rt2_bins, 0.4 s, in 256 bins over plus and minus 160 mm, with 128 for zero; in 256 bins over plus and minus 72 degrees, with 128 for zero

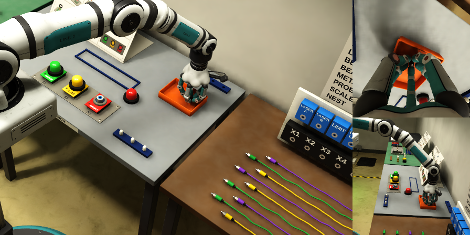R 742 -147 29, 0 0 -100, -90 43 0, 17, tips 0 -15 147, 14 -4 147, 10 15 147, -10 14 147, -15 -4 147. Base. Camera -356 -773 1214, 59 36 -72, 63 -77 13

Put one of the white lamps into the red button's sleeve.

0 126 129 144 128 128 127 191 128 123 128 134 126 128 131 131 128 126 131 128 123 126 128 128 128 128
